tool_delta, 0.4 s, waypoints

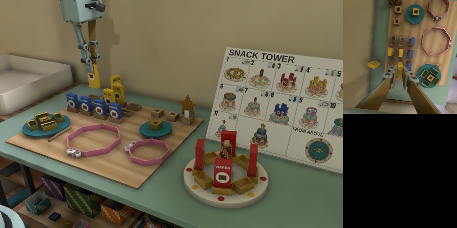R -305 361 1135, 0 100 1, -50 1 -86, 17. Camera 551, -2 45 89, 100 4 0

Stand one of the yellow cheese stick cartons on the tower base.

R570517468499501531496
